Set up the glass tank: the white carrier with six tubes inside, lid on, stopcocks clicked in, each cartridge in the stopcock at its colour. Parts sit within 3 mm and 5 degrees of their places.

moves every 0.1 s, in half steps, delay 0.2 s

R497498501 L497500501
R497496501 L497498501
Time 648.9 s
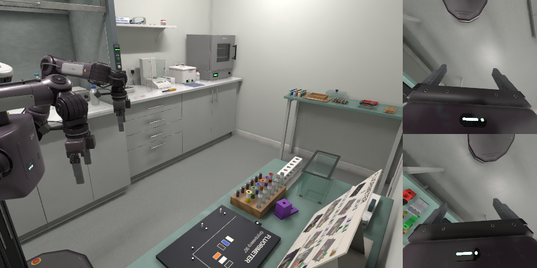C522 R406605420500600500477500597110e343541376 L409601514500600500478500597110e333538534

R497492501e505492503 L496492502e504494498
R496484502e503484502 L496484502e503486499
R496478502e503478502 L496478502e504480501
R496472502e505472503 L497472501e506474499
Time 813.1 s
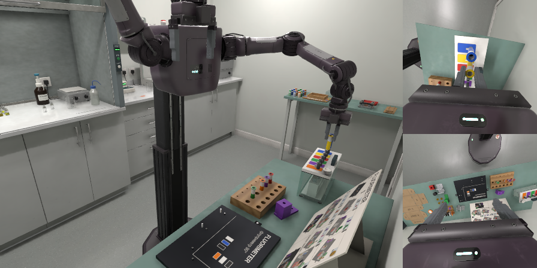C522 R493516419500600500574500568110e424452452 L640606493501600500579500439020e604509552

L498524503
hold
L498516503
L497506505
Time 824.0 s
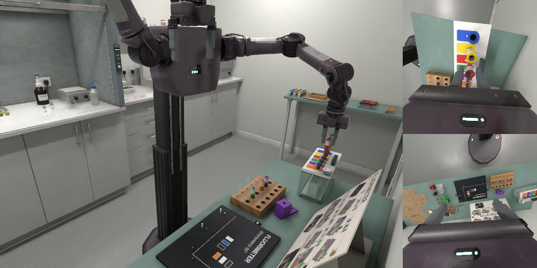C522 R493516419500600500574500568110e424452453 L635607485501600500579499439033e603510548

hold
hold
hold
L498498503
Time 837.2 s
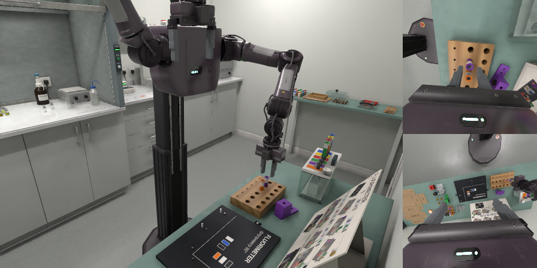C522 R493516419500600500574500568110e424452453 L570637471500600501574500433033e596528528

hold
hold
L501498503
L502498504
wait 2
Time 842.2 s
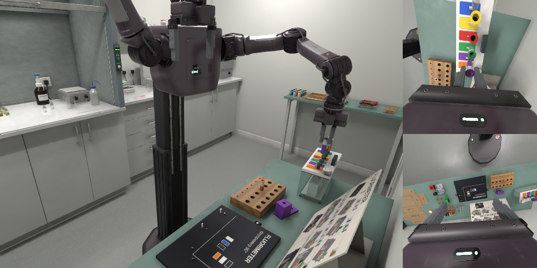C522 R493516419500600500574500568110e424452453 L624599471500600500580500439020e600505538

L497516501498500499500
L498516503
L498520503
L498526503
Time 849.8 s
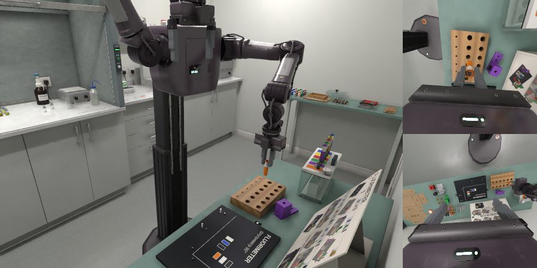C522 R493516419500600500574500568110e424452453 L568619465500600500574499433020e596517525

L593454501500496500500
L594458502500496500500e505476515
L594460502500496500500e500472507
L593460501500496500500e497480498
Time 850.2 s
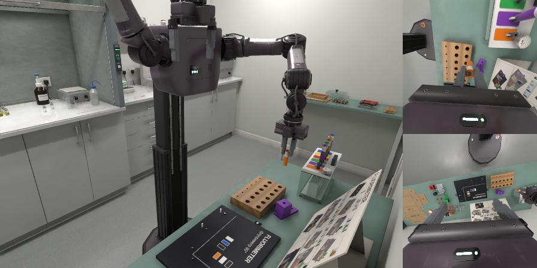C522 R493516419500600500574500568110e424452453 L588608465500600500576500435020e599510532

L593464501501496498500
L587474502501496498500
L564486501498496499500
L538498501
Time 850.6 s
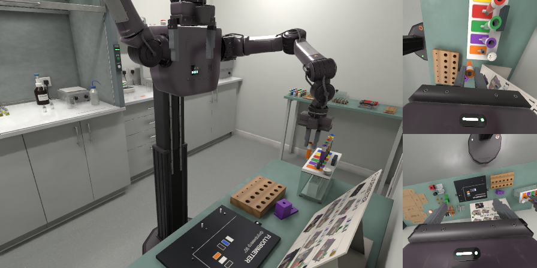C522 R493516419500600500574500568110e424452453 L611599465500600501578501438020e599505533

L515502503
hold
hold
hold
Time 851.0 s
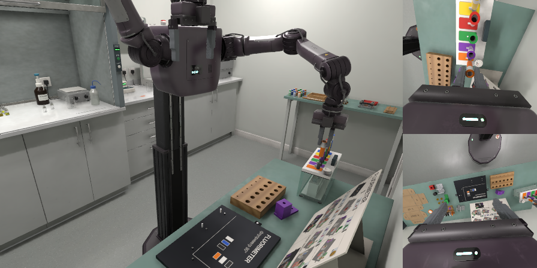C522 R493516419500600500574500568110e424452453 L619599464500600500579500439020e598506533

hold
L498500503
hold
hold
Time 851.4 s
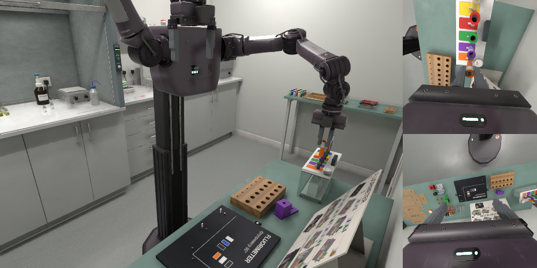C522 R493516419500600500574500568110e424452453 L619599464500600500579500439020e598506533

hold
L497514501
L499528502
L499526502
L499518502
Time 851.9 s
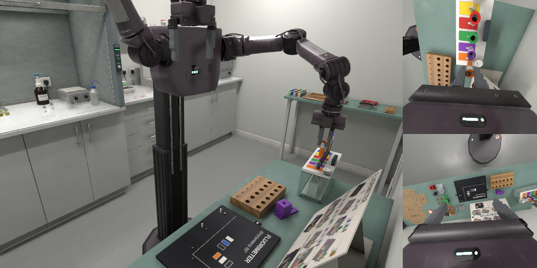C522 R493516419500600500574500568110e424452453 L619601464500600500579500439020e598508532

L498516503
L498520503
L498526503
L498530503
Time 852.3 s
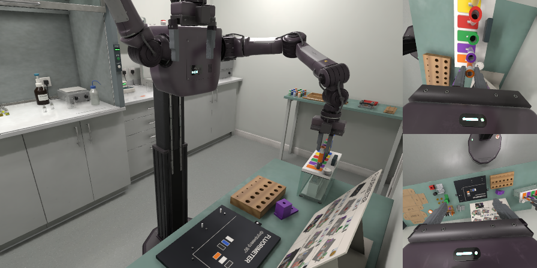C522 R493516419500600500574500568110e424452453 L619605464500600500579500439020e598509531

L499524504
hold
L498516506
L498506506
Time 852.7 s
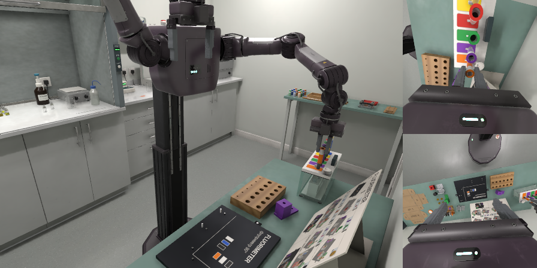C522 R492516420500600500574500568110e425452452 L619606464500600499579499439020e598510531

hold
hold
L497504505501500498500
hold
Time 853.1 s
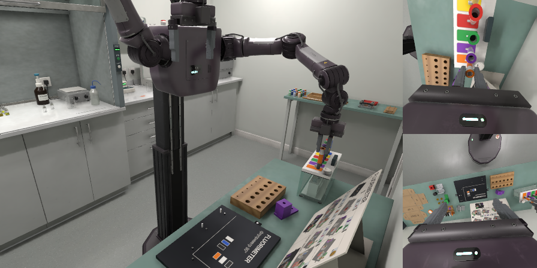C522 R493516419500600500574500568110e425452453 L619606464500600500579500439020e598510531

L498504506500500500513
hold
hold
hold
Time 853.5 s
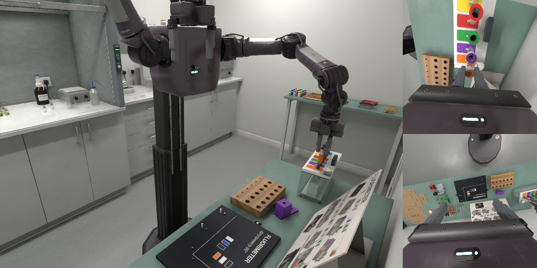C522 R493516419500600500574500568110e424452453 L619606464500600499579499439020e598510532

L499502502
hold
hold
hold
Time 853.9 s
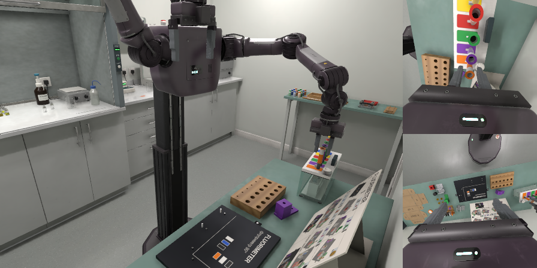C522 R493516419500600500574500568110e424452453 L619607464500600500579499439033e598510531

hold
L498484503
L498470503
L498464503
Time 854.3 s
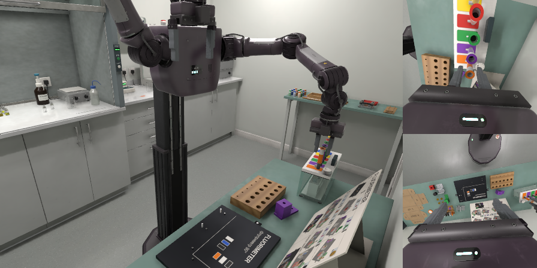C522 R493516419500600500574500568110e424452453 L619607464500600500579500439033e598510532

L498468503
L498480503
hold
L498498503
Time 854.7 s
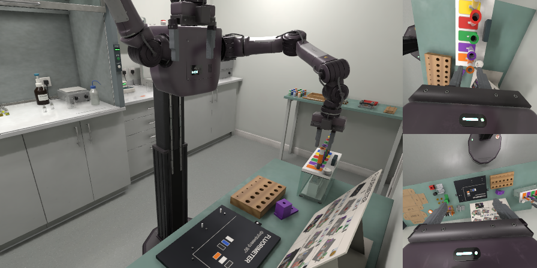C522 R493516419500600500574500568110e424452453 L619600464500600500579499439033e599507533

L499498502500500500467
hold
hold
hold
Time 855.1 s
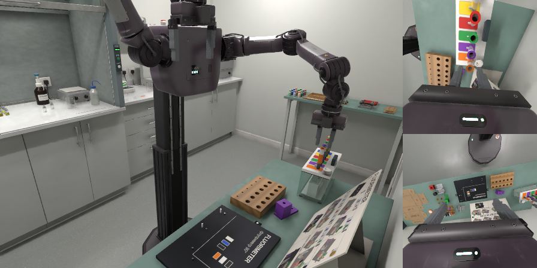C522 R493516419500600500574500568110e424452453 L619599464500600500579499439033e599507533

hold
hold
L498500503
L498506503
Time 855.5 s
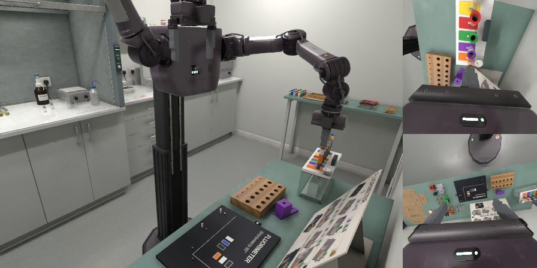C522 R493516419500600500574500568110e424452453 L618599464500600500579499439000e599507533

L498514503e494502484
L499520502e494504484
L499520502500500500500e495516485
L498528503e498524489
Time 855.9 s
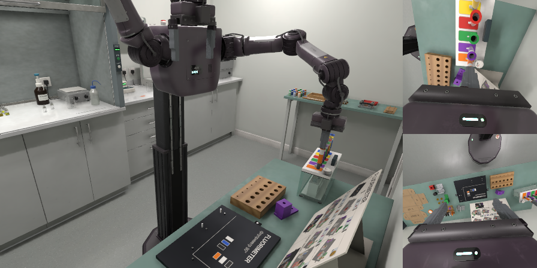C522 R493516419500600500574500568110e424452453 L619601464500600500579499439000e598507532

L498538503e496520488
Le498518492
hold
L501524503
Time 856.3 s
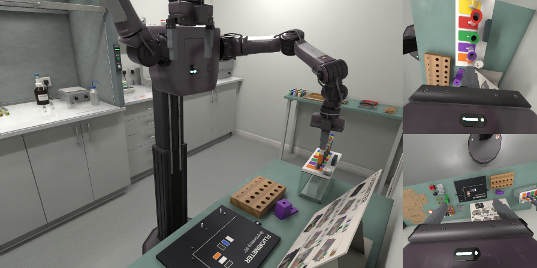C522 R492516420500600500574500568110e425452452 L618601464501600499580498439000e598508531

L498510503
L498494503
L498480503500500500533
L498478503
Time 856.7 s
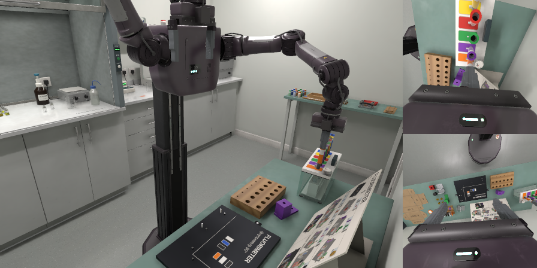C522 R494517419500600500574500568110e425452452 L619601464500600501579500439000e598507531

hold
L494496506
hold
hold
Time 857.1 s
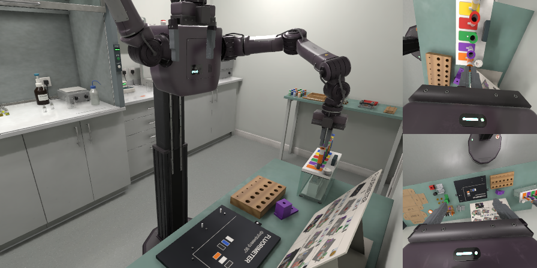C522 R493516419500600500574500568110e424452453 L618599464501600500579500439019e598506532

hold
hold
hold
hold
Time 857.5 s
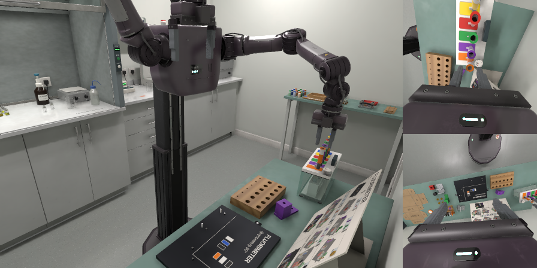C522 R493516419500600500574500568110e424452452 L619599464500600500579500439033e598506532

hold
hold
L493494507
L485486516
